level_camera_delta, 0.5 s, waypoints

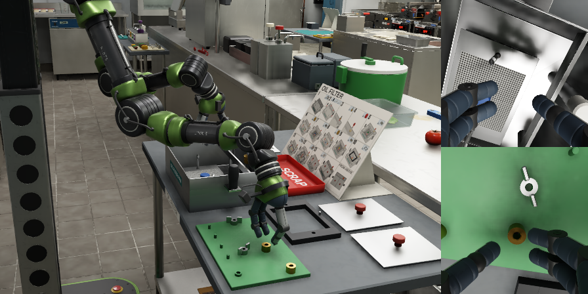R 128 595 1065, 0 100 1, -56 -1 83, 28, tips 0 -23 145, 12 22 146, -12 22 146. L -19 514 1533, -1 100 -2, 84 2 55, 35, tips 0 27 146, 12 -25 146, -12 -25 146. Base. Camera 650, 1 33 94, 100 -2 0

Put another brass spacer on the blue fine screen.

R500500500500500500501t500500500i500500500m500500500 L569511689501500500501t500500500i500500500m500501500 B500500500
